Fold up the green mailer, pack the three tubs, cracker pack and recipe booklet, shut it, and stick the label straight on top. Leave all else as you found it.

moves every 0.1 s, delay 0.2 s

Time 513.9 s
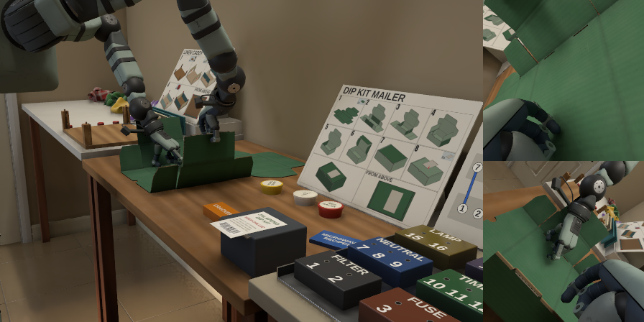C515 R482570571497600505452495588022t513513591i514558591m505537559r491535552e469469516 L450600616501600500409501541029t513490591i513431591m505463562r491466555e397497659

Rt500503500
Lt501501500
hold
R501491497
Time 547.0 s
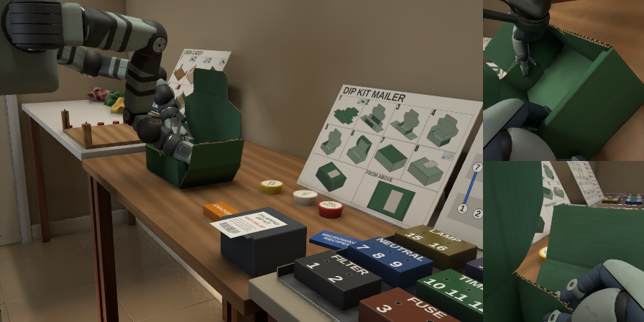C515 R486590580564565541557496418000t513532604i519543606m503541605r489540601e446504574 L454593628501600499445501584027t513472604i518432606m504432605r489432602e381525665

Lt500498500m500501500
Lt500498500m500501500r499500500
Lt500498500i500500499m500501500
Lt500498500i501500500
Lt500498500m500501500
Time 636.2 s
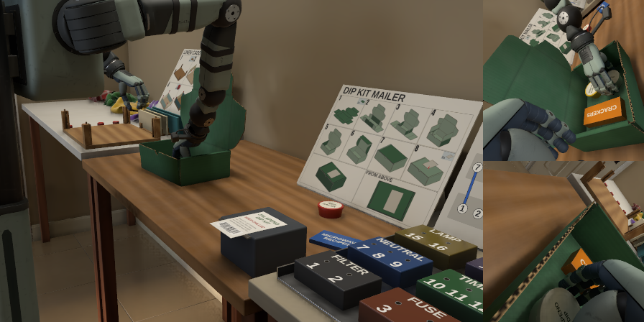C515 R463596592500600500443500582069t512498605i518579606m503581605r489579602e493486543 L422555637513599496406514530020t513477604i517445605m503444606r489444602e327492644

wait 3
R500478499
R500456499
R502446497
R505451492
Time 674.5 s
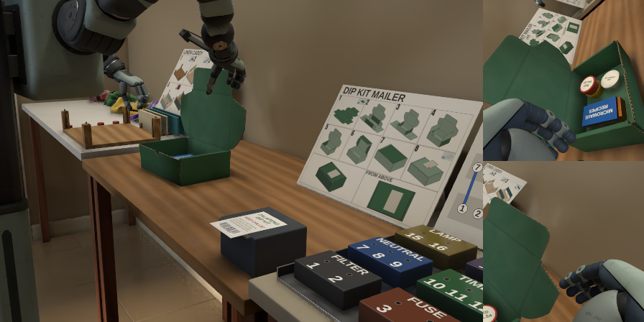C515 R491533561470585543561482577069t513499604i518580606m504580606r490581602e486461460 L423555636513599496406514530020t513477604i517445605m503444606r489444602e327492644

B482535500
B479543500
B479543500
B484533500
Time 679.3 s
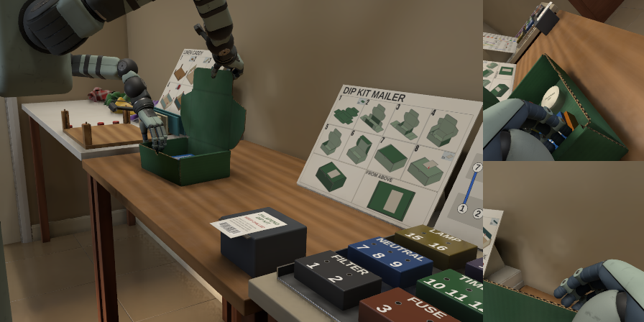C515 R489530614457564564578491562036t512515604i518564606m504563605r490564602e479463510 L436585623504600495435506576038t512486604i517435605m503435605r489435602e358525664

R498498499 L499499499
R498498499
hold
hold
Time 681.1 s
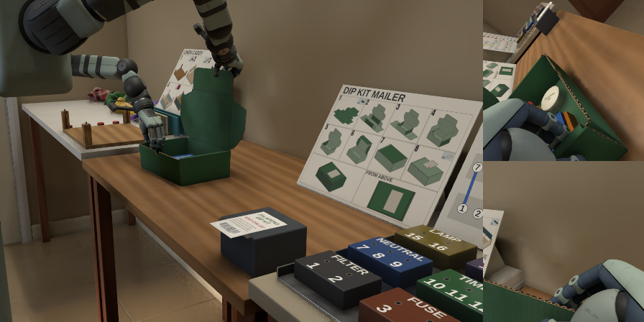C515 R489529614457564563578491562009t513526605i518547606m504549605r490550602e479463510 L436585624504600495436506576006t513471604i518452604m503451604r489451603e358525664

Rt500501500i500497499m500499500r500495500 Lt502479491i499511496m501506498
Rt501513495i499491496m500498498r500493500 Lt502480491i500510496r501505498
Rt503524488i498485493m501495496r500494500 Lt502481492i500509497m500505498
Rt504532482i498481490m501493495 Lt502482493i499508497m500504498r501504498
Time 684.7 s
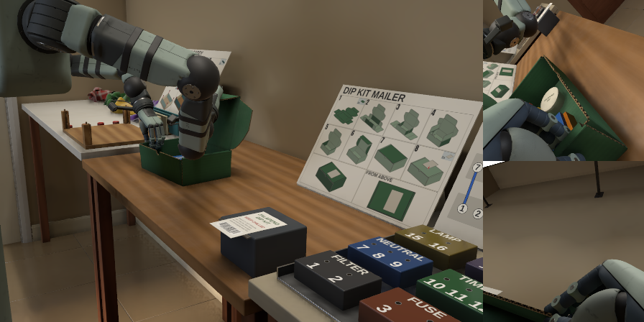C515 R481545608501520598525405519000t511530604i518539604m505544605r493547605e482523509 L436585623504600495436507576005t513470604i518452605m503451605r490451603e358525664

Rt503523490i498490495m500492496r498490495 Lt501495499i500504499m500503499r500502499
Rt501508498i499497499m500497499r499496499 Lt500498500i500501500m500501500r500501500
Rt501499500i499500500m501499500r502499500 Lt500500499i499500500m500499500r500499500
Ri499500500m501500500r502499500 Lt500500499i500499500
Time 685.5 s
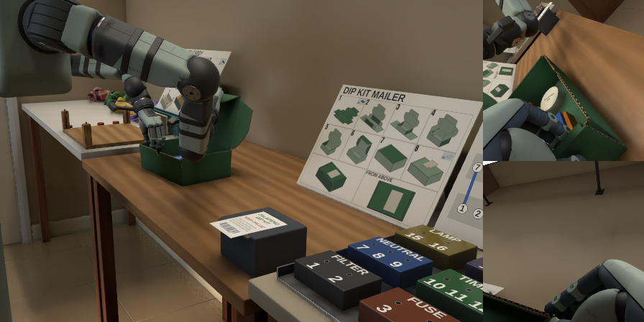C515 R482546607501521598526406520004t510528604i518541605m505547605r494551605e482524509 L436585623504600495436506576009t513472604i518451605m503450605r489449603e358525664

Rt502492501i501518499m499509500r498504497 Lt500510500i500489500m500490500r500490499
Rt502490501i501523497m499511500r496509497 Lt500512500i500488500m500488500r500490499
R498501501t501490500i500521494m499511500r496512497 Lt500511500i500490500m500490500r500490500
Rt501489500i499518498m499514500r496513497
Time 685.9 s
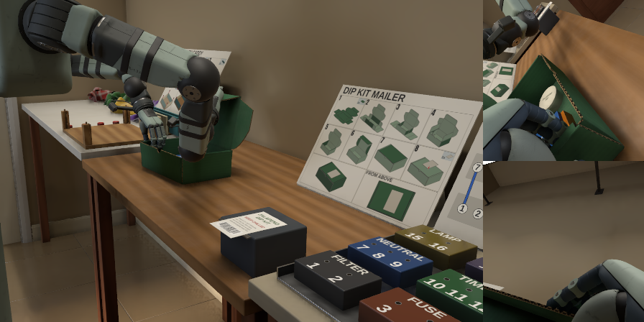C515 R482546607501521598527406520018t512522604i518551607m504555605r494557603e482524509 L436585624504600495435506576024t513479604i518442605m503442605r489441602e358525664

Rt500493500i499507502m499512500r496511497
Rt500497500i500500503m499508500r496507498
Rr497502500 Li500499500
Rt500501500m500501500r499501500
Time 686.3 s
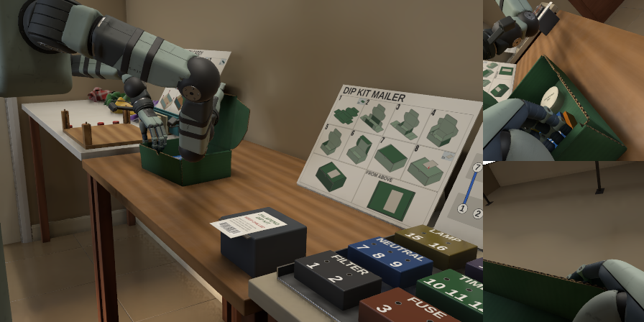C515 R482547607500522598527406521047t512511604i517570604m503571605r489571600e482524509 L436585623504600495435506576040t513487604i518434605m503434605r489433602e358525664

R497498499i500497500m500498500r499500501
R489492493m501496500r500499501e501498490
R480485486499500501500i500497500r500498501
R478480483494500507500i500497500r501497501
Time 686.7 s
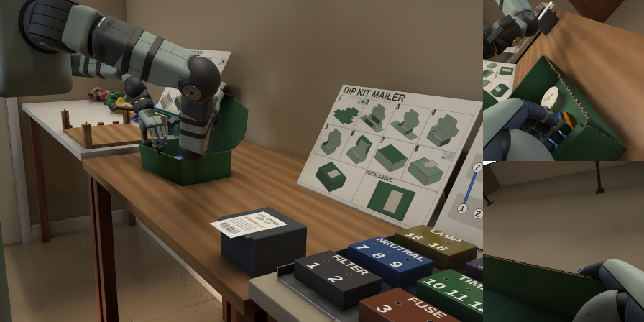C515 R481546607500522598527406521046t512512604i518568605m503572605r486573600e482523508 L436585623504600495435506576041t513488604i518434605m503434605r489433602e358525664

R479479483489499514500i500499500m500498500r503495501
R476483480490499512500m500498500r503496501
R473487477493500508500i500501500r502497501
R474490476494499504500
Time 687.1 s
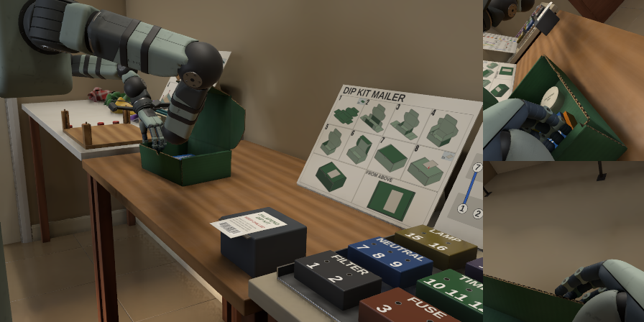C515 R472539600496532595539413531043t512512604i518566605m504568605r488569601e483516499 L436585623504600495435506576041t513488604i518434605m503434605r489433602e357525664

R480491476492497502500 L499497499
R495492478486495499500 L499484500
R509493480480492496500 L499469500
R516494480477491494500 L498462502500501499500
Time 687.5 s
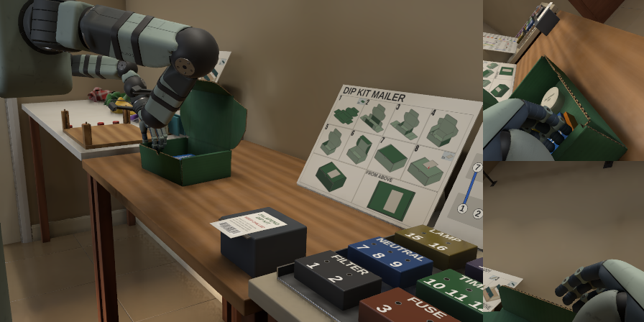C515 R463535590492542590542420541042t512512604i518566605m504567605r489567602e482510487 L436584623504600495435506576041t513488604i518434605m503434605r489433602e358525664

R518495480476491494500 L495464510500504500500
R518495480475491494500 L492468518500507500500
R520496481473490494500 L489470526500510500500
R525496481469488493500e499478501 L486468534500514501500
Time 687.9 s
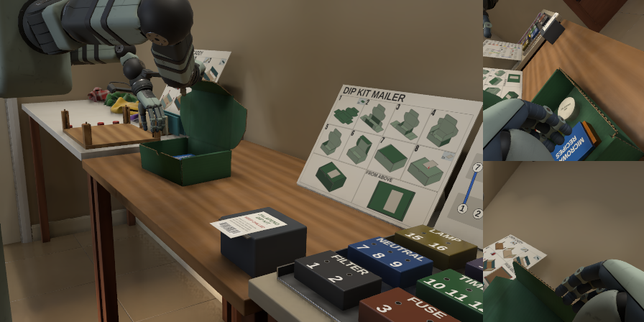C515 R469534581486570571529435570042t512512604i518567605m504567605r489567602e472494466 L435569626504600495438507579041t513488604i518434605m503434605r489433602e357518666

R528496481470485491500e508470516 L486467540501517501500e506462505
R527497484478477489500e512470523 L489467541500518501500e514453502
R526499487487469489500 L495467537501519497500e518453500
R526501489491465489500 L506473528501522488500e518459497
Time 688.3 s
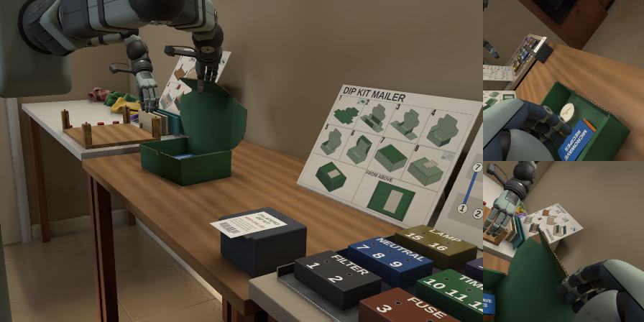C515 R480533572485593534507466594042t512512604i518567605m504567605r489567602e470486464 L430556641503600495456506590041t513488604i518434605m503434605r489433602e357506669

R524502491493467490500 L513483518501523481500e515469495
R519502495495472493500 L516490511501520482500e515474494
R514501498496477494500 L516493507501517484500e513471493
R511502498496480494500 L516495505501515485500e511471492
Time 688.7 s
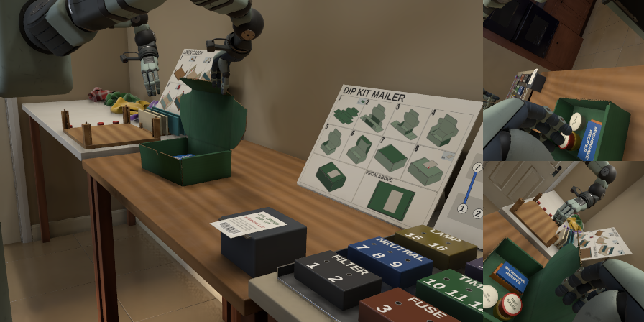C515 R491534567488598516458480588042t512512604i518567605m504567605r489567602e475475478 L434546652520598493488510599041t513488604i518434605m503434605r489433602e363489668

R513502500497477493500 L520495506500517482500e515475490
R515503503497470491500 L526494507500522477500e522483489
R516506507504468490500 L520496507501518482500e519492492
R515508510515470491500
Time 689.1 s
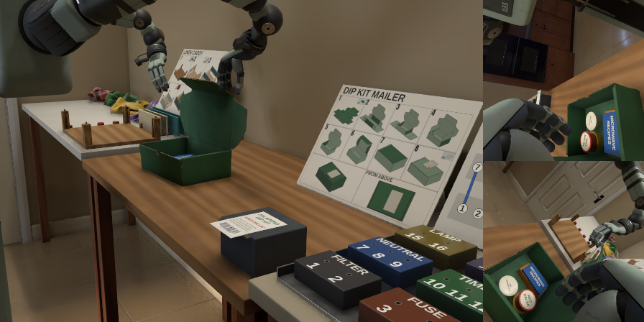C515 R498535567493599508429489570042t512512604i518567605m504567605r489567602e478467493 L444543654541590486516508598041t513488604i518434605m503434605r489433602e368477665

R511510512522472492500 L500500500500501498500
R508510514524472492500
R506510518524472492500
R505512520523473493500
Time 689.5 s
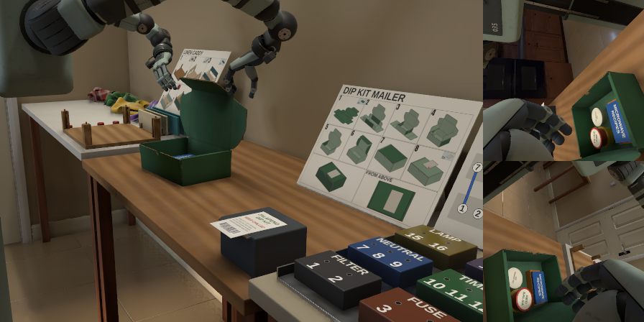C515 R504539573498596528405490529042t512512604i518567605m504567605r489567602e480466507 L448542656549585481529505596041t513488604i518434605m503434605r489433602e372475663

R503509515516480495500
R501504507508491498500
R499499501502499499500 L499499499
hold
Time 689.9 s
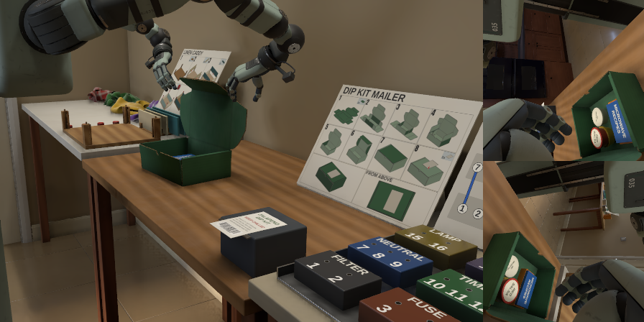C515 R506543580492585552400494494042t512512604i518567605m504567605r489567602e483474515 L448542656549585481528505596041t513488604i518434605m503434605r489433602e372475663

hold
hold
hold
R500500500
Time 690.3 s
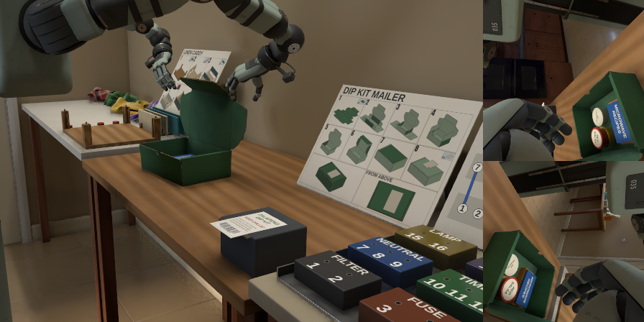C515 R506542580493585553400495494042t512512604i518567605m504567605r489567602e483474514 L448542656549585481528505596041t513488604i518434605m503434605r489433602e372475663

R499500500
hold
R498499499
hold
R498502501 L500502499
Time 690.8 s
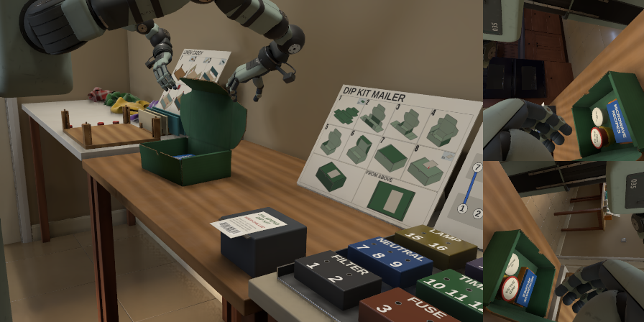C515 R506543581493585553400495494042t512512604i518567605m504567605r489567602e483475515 L448542656549585481528505596041t513488604i518434605m503434605r489433602e372475663

R497511507 L506511497
R497519512 L511519496
R497523514 L513523495500501500500
R496523514500501500500 L513523496
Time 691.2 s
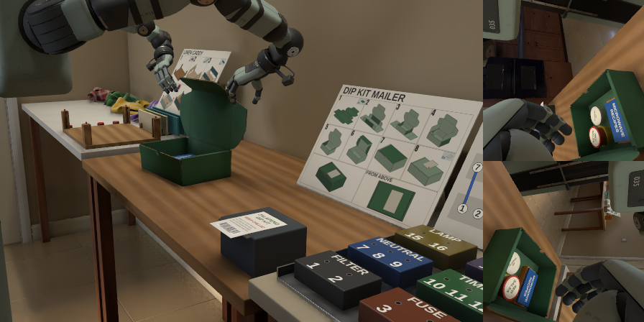C515 R506546583493585553400495494042t512512604i518567605m504567605r489567602e484476516 L450545655549585481528505596041t513488604i518434605m503434605r489433602e374476663

R495522513 L513522495
R495519511 L510519495
R497510507 L505511497
hold
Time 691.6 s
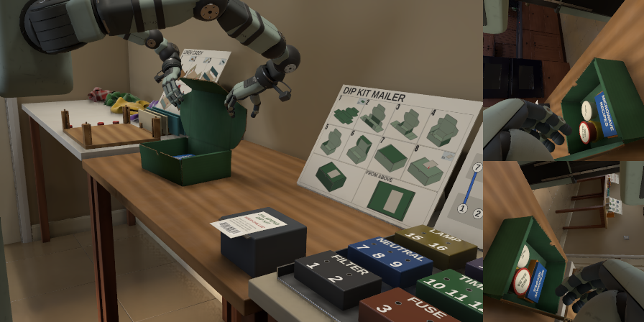C515 R505556589493585552400495495042t512512604i518567605m504567605r489567602e485483522 L456555653549585480529505595041t513488604i518434605m503434605r489433602e381483661

hold
R498499498
hold
hold
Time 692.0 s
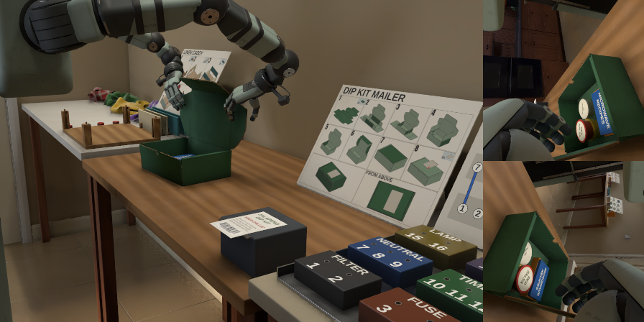C515 R505557590493585553400495495042t512512604i518567605m504567605r489567602e485485523 L457557653549585480529505595041t513488604i518434605m503434605r489433602e383485661

L498499499
hold
hold
Ri500499500r500499500 Lt500499500i500501500m500501500r500501500
Rt500504500i500496500m500496500r500496500 Lt500496500i500504500m500504500r500505500
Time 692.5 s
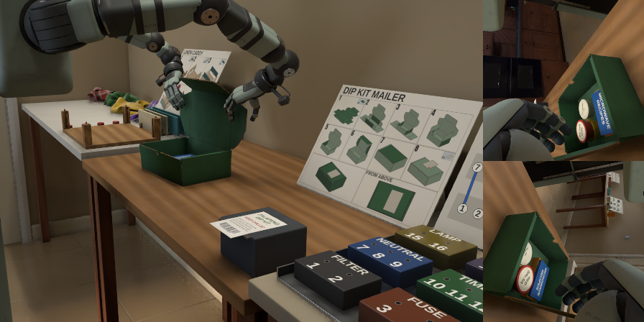C515 R505557590493585552400495495042t512512604i518567605m504567605r489567602e485485523 L457557653549585480529505595041t513488604i518434605m503434605r489433602e383485661

Rt500505500i500495500m500495500r500495500 Lt500495500i500505500m500505500
Ri500495500m500495500r500495500 Lt500495500i500505500m500505500r500506500
Rt500504500i500495500m500495500r500495500 Lt500496500i500505500m500505500r500506500
Rt500504500i500495500m500495500r500495500 Lt500496500i500505500m500505500r500506500
Rt500504500i500495500m500495500r500495500 Li500505500m500505500r500506500
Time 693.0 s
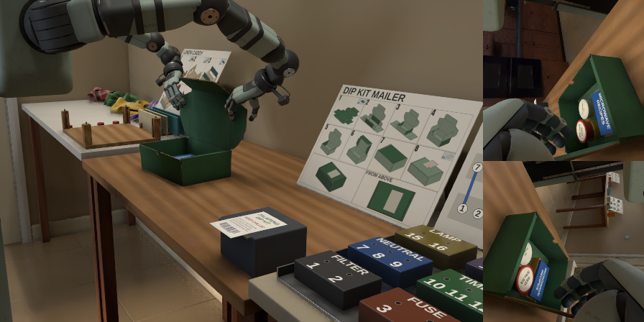C515 R505557590493585553400495495034t512516604i518562605m504563605r489563602e485485523 L457557653549585480529505595033t513484604i518438605m503438605r489438603e383485661

Rt500504500i500495500m500495500r500495500 Lt500496500i500505500m500505500r500506500
Rt500504500i500495500m500495500r500497500 Lt500496500i500505500m500505500r500506500
Rt500504500i500495500m500495500r500501500 Lt500496500i500505500m500505500r500506500
Rt500504500i500495500m500495500r500501500 Lt500496500i500505500m500505500r500506500
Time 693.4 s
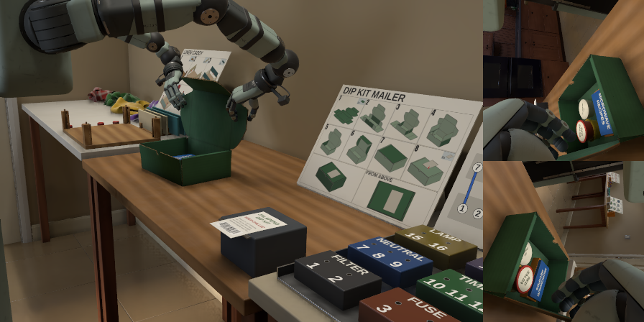C515 R505557590493585553400495495024t513520604i518556605m504557605r489558602e485485523 L457557653549585480529505595023t513480604i518444605m503444605r489445603e383485661

Rt500504500i500495500m500495500 Lt500501500i500505500m500505500r500501499
Rt500504500i500495500m500495500 Lt500501500i500505500m500505500
Rt500505500i500495500m500495500 Li500505500m500505500
Rt500499500i500495500m499500500 Li500506500m500505500
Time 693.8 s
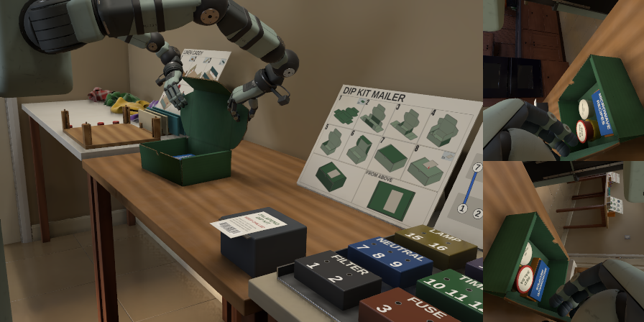C515 R505557590493585553400495495014t513524605i518550605m504551605r489558602e485485523 L457557653549585480529505595015t513478605i518450605m503450605r489449603e383485661

Rt500499500i500495500m500500499 Li500506500m500505500
R498500499t500506498i500497498m500497498r500499500 L498499498t500491498i499504498m500502499
R497499498t501516495i499494497m500494498r500497499 L497499498t501482495i499508496m501504497r501501500
R497499498t503524491i499490495m500491497r500496499 L497499498t502476492i499509494m501505496r501502499
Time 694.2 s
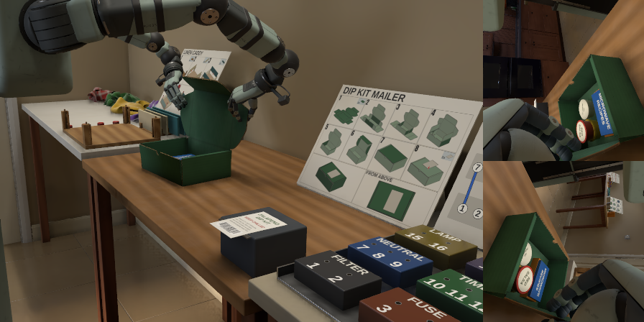C515 R505557590493585553400495495010t512525605i518545606m503550606r489558602e485485523 L457557653549585480529505595011t513479605i518456606m503455606r489449602e383485661

R497499498m500491496 L497499497t502480493m501508495
R497499498t503517493i500491496m501490496 Lt502481493i499507497m500510495r500503499
R497499498t503518492i499491495m501490495r500498500 L498499498
L498499498i500508497m500511495
